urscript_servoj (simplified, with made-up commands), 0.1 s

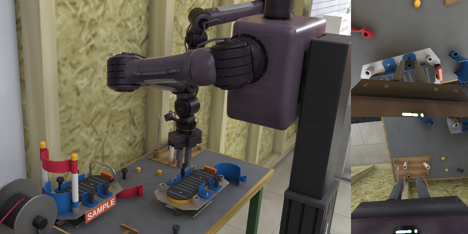R joints 119 56 -122 109 -77 12 140, 467 -271 279, 0 0 -100, 0 100 0, 31. L joints 79 10 -107 104 -74 -16 163, 335 -7 108, 0 0 -100, -35 -94 0, 22. Torso joints 782. Base. Camera -336 1147 760, 49 -80 -34, -84 -54 5
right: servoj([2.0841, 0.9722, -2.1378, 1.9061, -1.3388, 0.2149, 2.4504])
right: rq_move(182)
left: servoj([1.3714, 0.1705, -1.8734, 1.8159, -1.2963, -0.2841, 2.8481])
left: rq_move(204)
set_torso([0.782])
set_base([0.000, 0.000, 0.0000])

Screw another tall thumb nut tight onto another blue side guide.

right: servoj([2.0789, 0.9710, -2.1398, 1.9045, -1.3338, 0.2113, 2.4505])
left: servoj([1.3985, 0.1523, -1.9057, 1.8097, -1.2714, -0.2604, 2.6501])
left: rq_move(255)
set_torso([0.784])
set_base([0.000, 0.000, -0.0001])
